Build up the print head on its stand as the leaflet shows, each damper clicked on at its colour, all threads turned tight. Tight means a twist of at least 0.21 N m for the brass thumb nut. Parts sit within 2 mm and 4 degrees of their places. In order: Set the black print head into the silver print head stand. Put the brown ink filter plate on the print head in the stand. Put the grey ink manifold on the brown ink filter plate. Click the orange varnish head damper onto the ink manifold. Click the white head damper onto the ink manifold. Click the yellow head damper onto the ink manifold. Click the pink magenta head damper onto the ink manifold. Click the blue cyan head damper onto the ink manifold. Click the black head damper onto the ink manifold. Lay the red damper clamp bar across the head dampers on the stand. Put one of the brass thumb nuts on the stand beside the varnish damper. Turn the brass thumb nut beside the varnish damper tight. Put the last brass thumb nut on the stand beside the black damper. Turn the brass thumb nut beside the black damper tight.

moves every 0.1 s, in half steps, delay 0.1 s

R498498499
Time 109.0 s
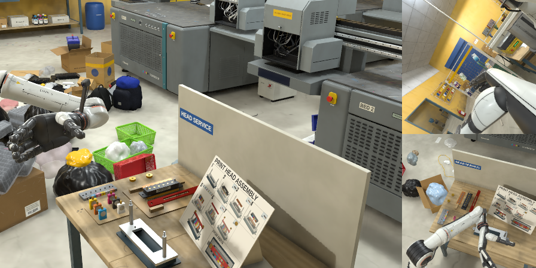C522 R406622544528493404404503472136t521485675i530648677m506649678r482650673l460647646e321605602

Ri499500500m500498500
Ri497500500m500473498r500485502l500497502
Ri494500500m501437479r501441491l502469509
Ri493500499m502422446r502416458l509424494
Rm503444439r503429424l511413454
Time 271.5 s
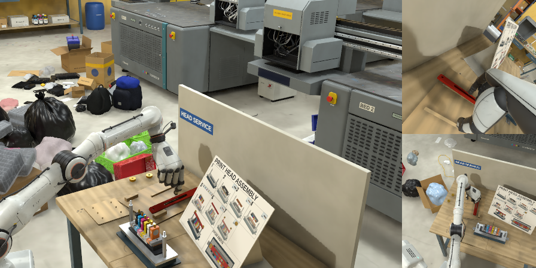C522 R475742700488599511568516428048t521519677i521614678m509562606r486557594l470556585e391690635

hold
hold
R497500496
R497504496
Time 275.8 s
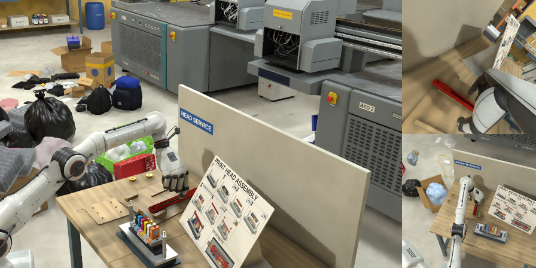C522 R481745695491599510567514427044t522521675i521610674m509562606r486557594l470556585e392687632

R519504476490512493500t500503491i502490491
R518504478490512493500t501504491i501496498
R518504478492512494500t501506494i501495500
R517504480492510494500t501505495i500498500e520584517
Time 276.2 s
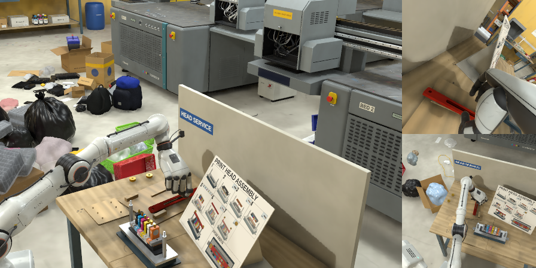C522 R485746690497600505561506421028t523530660i524597656m509562606r486557594l470556585e394694634

R512508482493508496500e518594517
R501512489496504498500t500501500e510548512
R499510493t500502500e499494502
R496508495t500504499i500497499m500500499r500500499l500500499e497472496
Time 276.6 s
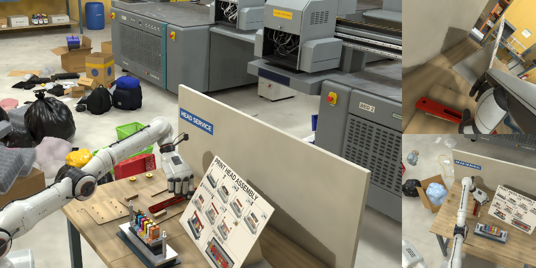C522 R489748687500600501556501417022t524535655i524595656m509562606r486557594l470556585e398709637

R497504496t501503500i500499500e498476499
R497502496500500500500t500503499i500497499e500488500
R499500497t501506498i501495498m500500496r500500496l500500497
Rt500501500i500501500m500500501r500500501l500500501
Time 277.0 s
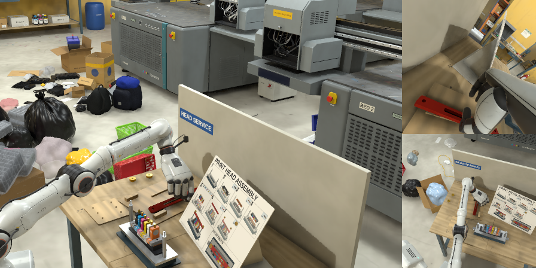C522 R489750687500600500556500417018t524538654i524594656m509562605r486557593l470556584e397704636

Rt500499501l500500501
hold
hold
hold
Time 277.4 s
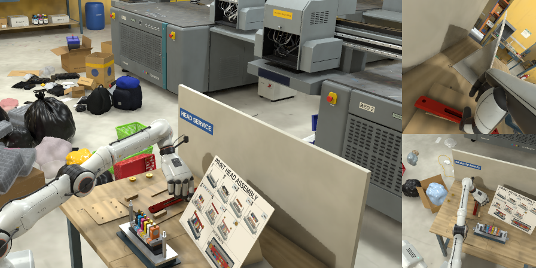C522 R489750687500600500556500417018t524539655i524594656m509562606r486557594l469556585e397705636

hold
R496498495e498484499
hold
hold
hold
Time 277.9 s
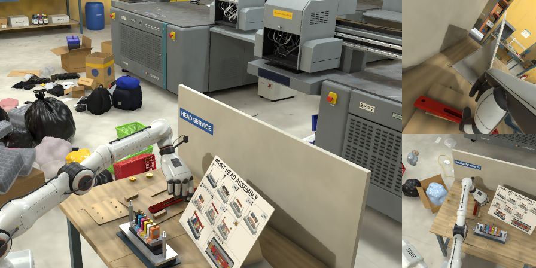C522 R488750687500600500556500417018t524539655i524594656m509562606r486557594l469556585e397702636

R499482497t500497500i500503500e503530506
R496468495t499492502i499508502e501514503
R496476495t496488511i497513512e495492497
Rt497487518i498512520e497492496
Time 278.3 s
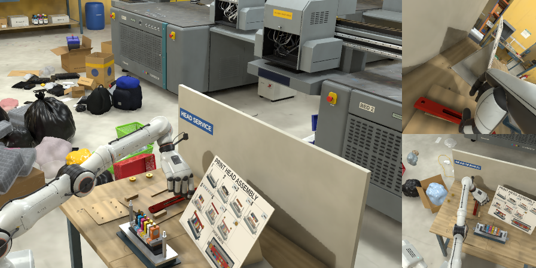C522 R488746687500600500556500417026t523534656i524600658m509562606r486557594l469556585e397705636

R498500495500500500500t501487518
Rt502492511e498500499
R497496496t500497504i499504503
Rt500500501i499504502
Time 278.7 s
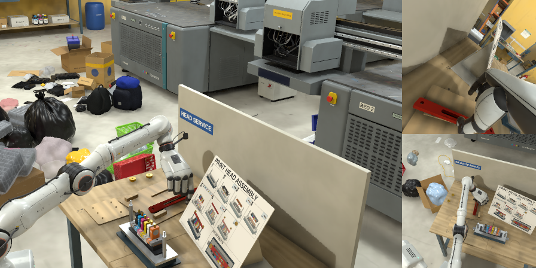C522 R488746686500600500556500417046t523519676i522610676m509562606r486557594l469556585e397703636

Rt502500500
Rt500499500
hold
R488496510502496501500e490474497
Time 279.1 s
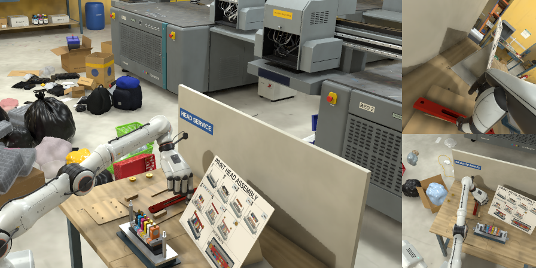C522 R488746687500600500556500417047t523519676i521614678m509562606r486557594l469556585e397703636

R474492523504492502500
R462488534505490503500
R457490538505488503500
R456490540504486505500
